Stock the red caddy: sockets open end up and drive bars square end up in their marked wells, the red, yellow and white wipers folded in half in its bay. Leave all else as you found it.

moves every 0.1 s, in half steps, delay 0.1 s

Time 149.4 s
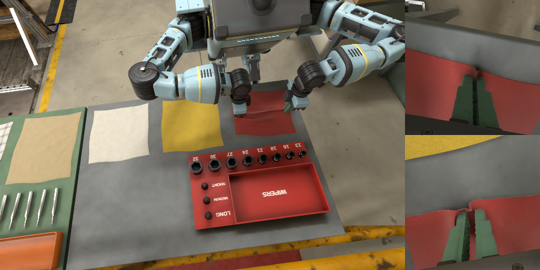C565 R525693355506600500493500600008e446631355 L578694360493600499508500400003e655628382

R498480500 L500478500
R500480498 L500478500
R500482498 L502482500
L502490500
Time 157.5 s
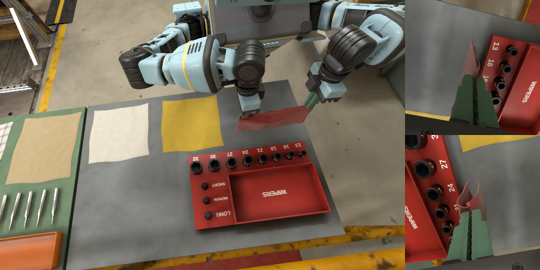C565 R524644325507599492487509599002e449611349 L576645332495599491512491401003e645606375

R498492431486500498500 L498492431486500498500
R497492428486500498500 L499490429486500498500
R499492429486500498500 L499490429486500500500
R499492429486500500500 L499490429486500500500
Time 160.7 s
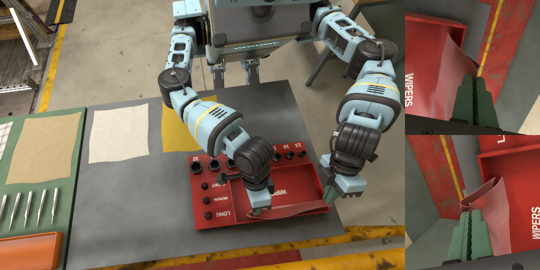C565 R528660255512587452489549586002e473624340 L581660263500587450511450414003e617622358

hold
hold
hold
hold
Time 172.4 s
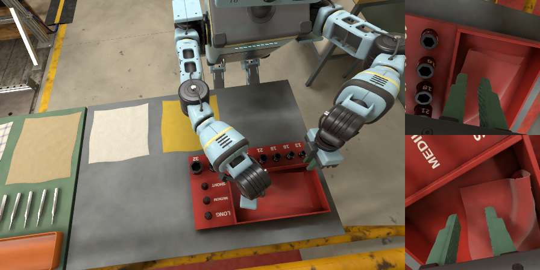C565 R526688271507600498517500599032e485636339 L577670292497598480512480403016e629621361

R500514502504502499500
R500516502504502499500
R498516500504500499500
R500516502
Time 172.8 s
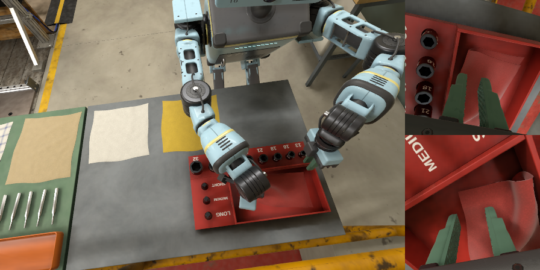C565 R526690271507600501517498598032e487637339 L577670292497598480512480403016e629621361

R502514502504500501500
R500508500
hold
hold
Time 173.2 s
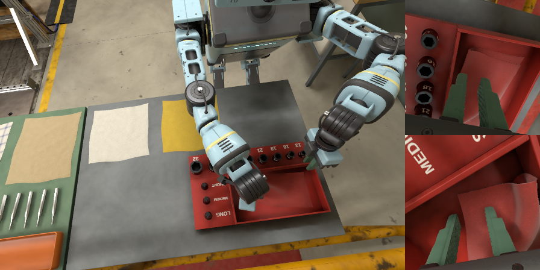C565 R526692271507600503517495598032e490639339 L577670292497598480512480403016e629621361

R500506500500500500468
R500504500
hold
hold
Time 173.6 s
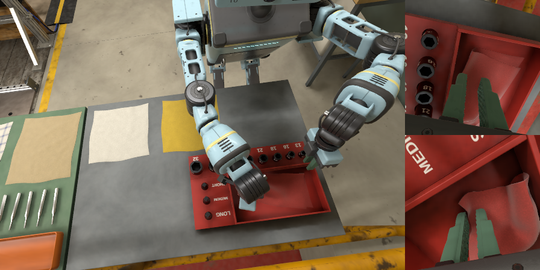C565 R526692272508600504517495598005e490638339 L577670292497598480512480403016e629621361

hold
hold
R498498489487496502500
R499492482477490504500
R502490478473488501500
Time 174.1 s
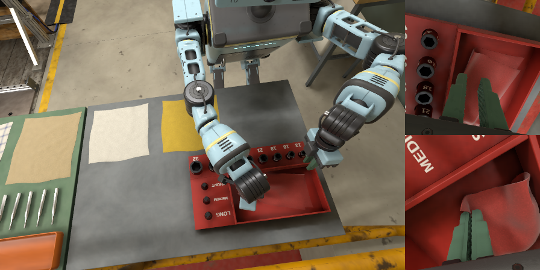C565 R526691271507600500516499599002e487638339 L577670292497598480512480403016e629621361

R506490479475488502500
R506490479477488502500
R506492477478488500500
R507494475480488500500
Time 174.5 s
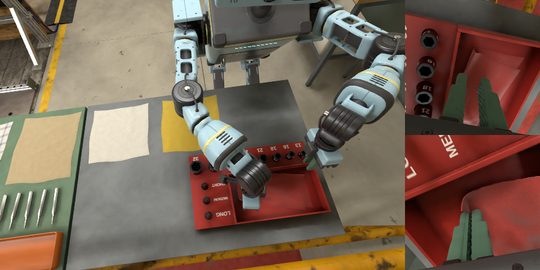C565 R528689265506598480505520598002e478636338 L577670292497598480512480403016e629621361

R507494475480486500500
R508494477480486500500
R506494479482490499500
R504496487488494500500
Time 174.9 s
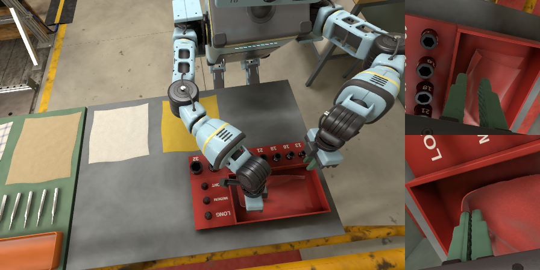C565 R529688260509594466496534594002e476636338 L577670292497598480512480403016e629621361

hold
R500500500
hold
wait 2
L497502491501492504518
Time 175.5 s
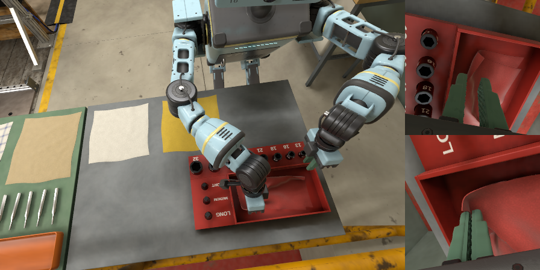C565 R529687259509592463494538592002e475636338 L577670292497598480512480403016e629621361

L495504481503484509500
L491504472502478513500
L490504468501474514500
L490506466501472514500
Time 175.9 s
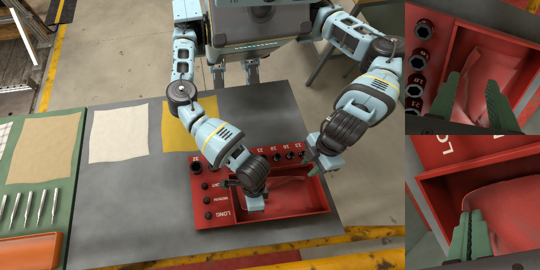C565 R529687259509592463494538592002e475636338 L576670288493598480524483404034e627622360

L490506466501470514500
L490506466501470516500
L490506466501470516500
L490506466501470514500
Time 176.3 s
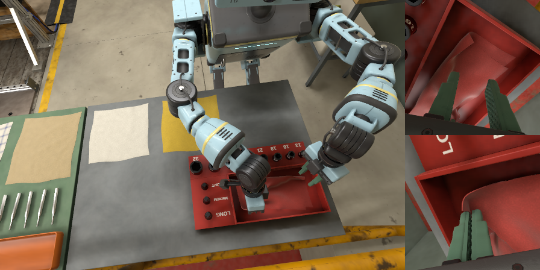C565 R529687259509592463494538592002e475636338 L574672281486597480547488412034e621625358

L490504466500472514500
L491506470500472514500
L492508474501472514500
L494512477500478512500
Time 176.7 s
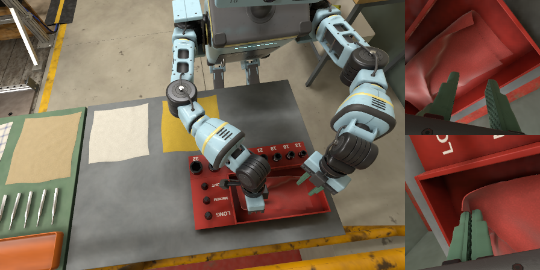C565 R529687259509592463494538592002e475636338 L571673273480595477568497427034e613629356

L494520479499484506500
L495530483500490502500
L492536486500494502500
L496538489500494500500
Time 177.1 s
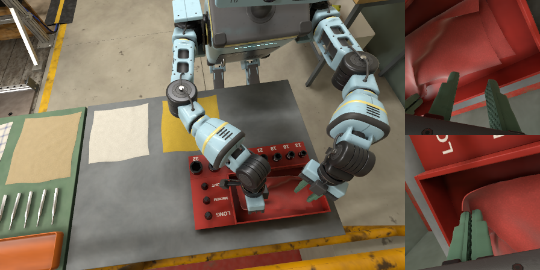C565 R529687259509592463494538592002e475636338 L570677269478594475576500434034e609631355

L496538491500494500500
L497534493500494500500
L499530496
L498516498498498500500
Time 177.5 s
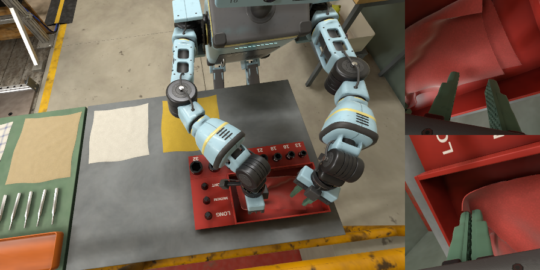C565 R529687259509592463494538592002e475636338 L569686267479594474578501438034e606636354

hold
L500500500
hold
hold
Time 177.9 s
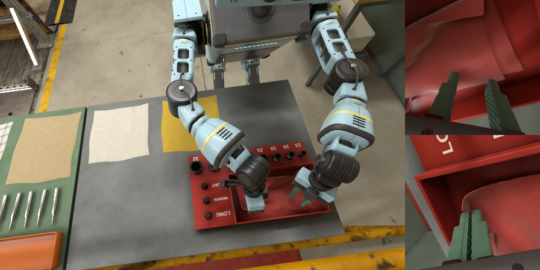C565 R529687259509592463494538592002e475636338 L569688267479594473579500439034e606637354

L498506498
L496510497
L494512497
L496512497498500502500
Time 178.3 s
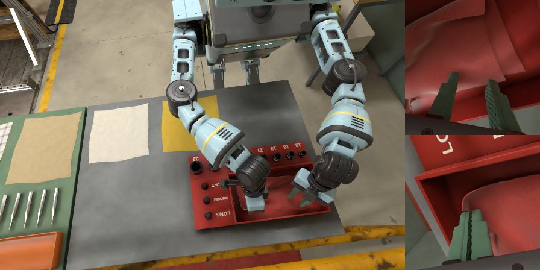C565 R529687259509592463494538592002e475636338 L569689266479594473579500439034e605638354

L496514497
L498512498
hold
L498502500
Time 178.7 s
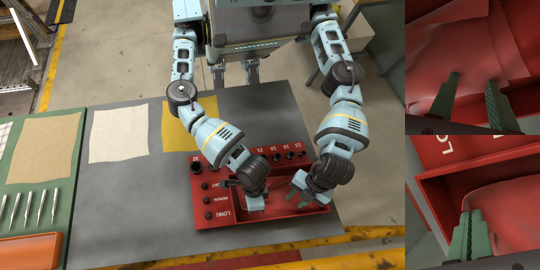C565 R529687259509592463494538592002e475636338 L568692266478594472579500439034e604639354

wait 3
L500504500
hold
hold
L500504500500500500490
L500504500500500500490
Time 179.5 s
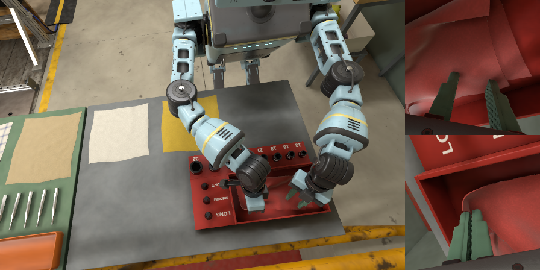C565 R529687259509592463494538592002e475636338 L568692266478594472579500439034e604639354

L498504500500500500490
L498504500500500500490
L500504500502500500490
L500504500502500500493
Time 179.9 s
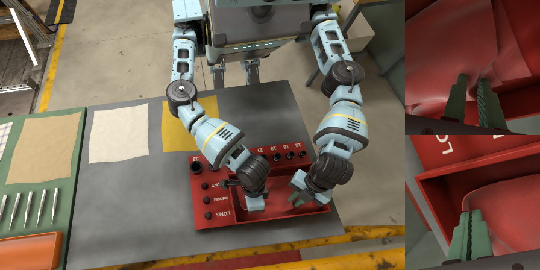C565 R529687259509592463494538592002e475636338 L568692266479593472579499439014e604639354

L500504500500500502493
hold
L500504500500500500495
hold
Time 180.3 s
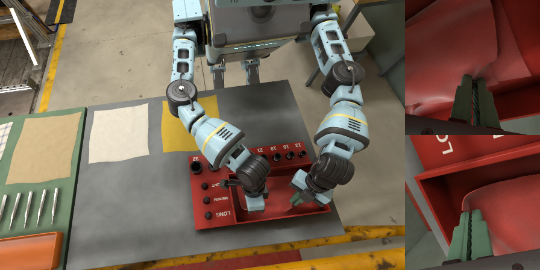C565 R529687259509592463494538592002e475636338 L568692266478593471579500439002e605639354

L498504502
hold
hold
R499490504502498498500 L503490505499502494500
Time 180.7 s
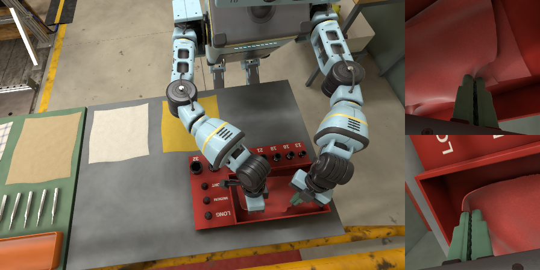C565 R529687259509592463494538592002e475636338 L568692266478593471579500439002e605639354

R499480508507496497500 L504474509498502487500
R499474508507496497500 L506462509495502485500
R501474508507496497500 L506462509495504485500
R498474510509494497500 L510462510494504487500
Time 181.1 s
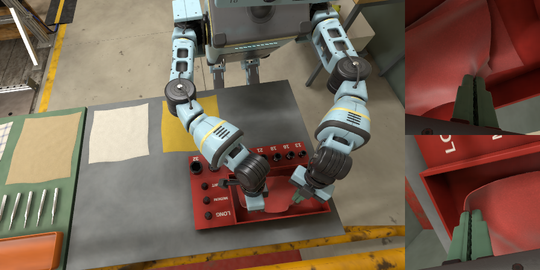C565 R529683260512594467492534594002e475634338 L569686267486594469578491438002e607635354

R498470510509494497500 L506462509496502487500
R500466512507496497500 L506462509496502487500
R500464514507496497500 L506460511496502487500
R498462514507496497500 L508460512496502487500
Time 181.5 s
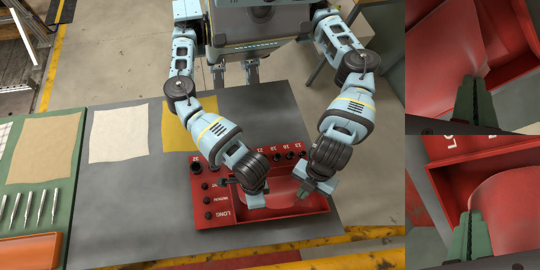C565 R529676263515595473490529595002e475631339 L570677269495594466575481436002e610629355

R498460514507496497500 L506460511498504489500
R496456513 L506454513499504492500
R498448514500498498500 L507448516501506494500
R497444516498498498500 L507444516501506494500
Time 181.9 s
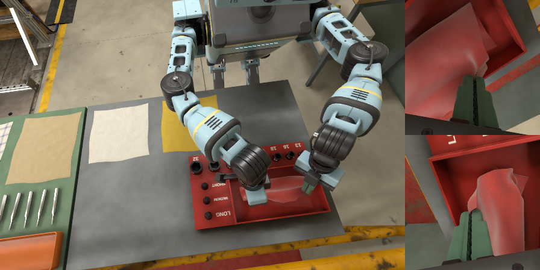C565 R529667266518596477488526596002e474627339 L571668272500594465571475434002e612623357

R495446515496500497500 L507446516501504494500
R495446515 L507446518501504494500
R495446515498500500500 L507446516501506494500e502464513
R495446515498500500500 L509446518501506494500
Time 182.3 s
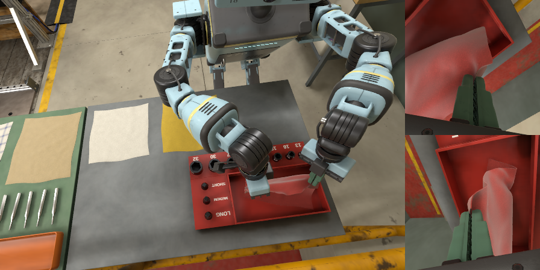C565 R529654270520595475488528595002e471622341 L572655276502594465567473431002e613616359

R495446517498500500500 L509444518501504494500
R493446519496500501500 L508446522501502494500
R492444523496502501500 L508446524499500496500
R493444527496502501500 L509444528497500495500
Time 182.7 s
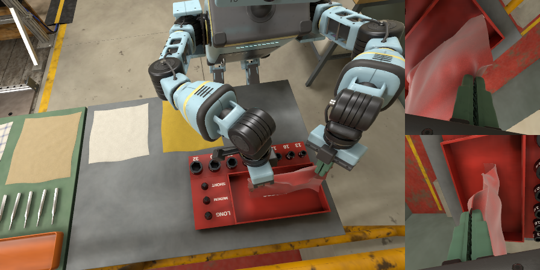C565 R529642274522594473487530594002e468616343 L572643280503594465564471429002e613609361

R493442529496502501500 L510444532497500493500
R493442529496502501500e482466519 L510446532497498493500
R493444529494500501500 L508448532497498493500
R490444531493502503500 L508448532497498495500
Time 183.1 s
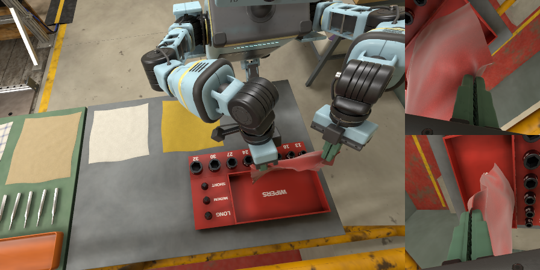C565 R529629281523592469488534593002e465609346 L573631287506592462563467429002e616602365

R490442531495502503500 L511448530497498495500
R493444529496502501500 L511452530497498493500
R491450527496502501500 L509456528497498493500
R491462519 L509466520
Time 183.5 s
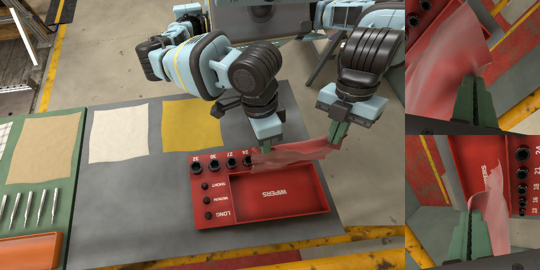C565 R529617288524591466488538592002e463603349 L573620294508591459562463430002e618596369

R492474511497502504500 L510476514499498496500
R493488505
L510498500
R491500496
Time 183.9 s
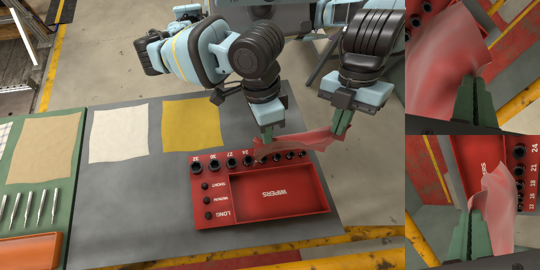C565 R529612291523591465488539591002e463600351 L573615297508590458561462431002e619593372

hold
hold
hold
hold
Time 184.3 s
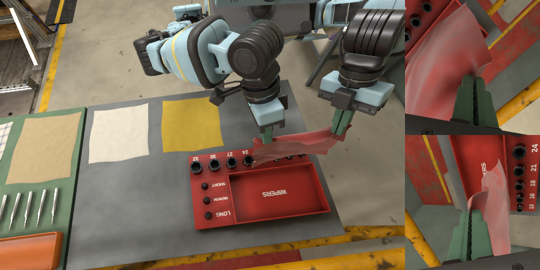C565 R529612291523591465488539591002e463600351 L573615297508590458561462431002e619593372

hold
hold
hold
hold
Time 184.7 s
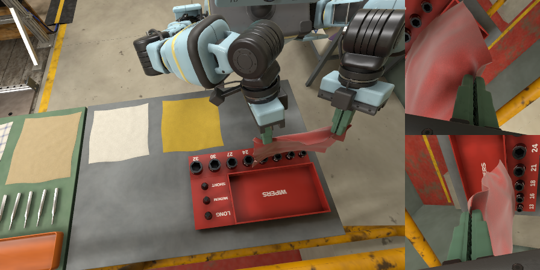C565 R529612291523591465488539591002e463600351 L573615297508590458561462431002e619593372

hold
hold
hold
hold
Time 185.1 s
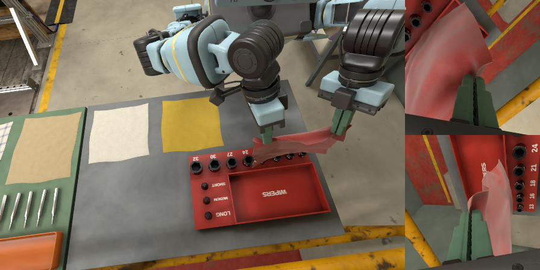C565 R529612291523591465488539591002e463600351 L573615297508590458561462431002e619593372

hold
hold
hold
hold
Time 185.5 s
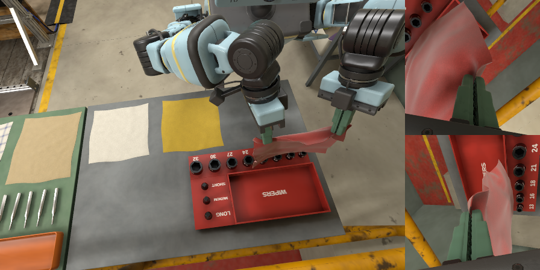C565 R529612291523591465488539591002e463600351 L573615297508590458561462431002e619593372

hold
hold
B495501500
B483502500
